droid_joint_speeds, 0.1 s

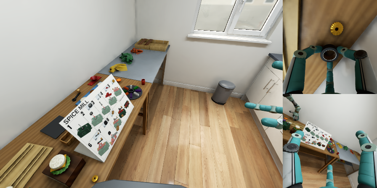R joints 21 45 39 125 -91 101 -142, 362 -289 463, 44 90 -7, 90 -43 10, 142, tips 0 -82 147, 71 41 147, -71 41 147. L joints 19 85 -60 48 -83 62 71, 228 793 19, 2 8 -100, -68 73 4, 45, tips 0 30 146, 27 -15 146, -26 -15 146. Torso joints 467. Base. Camera 109 8 664, 77 6 -63, 7 -100 0

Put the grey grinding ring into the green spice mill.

[0.00, 0.00, 0.00, 0.00, 0.00, 0.00, -0.01, 0.00, 0.000, 0.000, 0.000, 0.000, 0.000, 0.000, 0.000, 0.000, 0.000, -0.03, 0.02, -0.01, 0.04, 0.04, -0.04, 0.02, 0.80, 0.000, 0.000, 0.000, 0.000, 0.000, 0.000, 0.000, 0.000, 0.000, 0.000, 0.000, 0.000, 0.00]
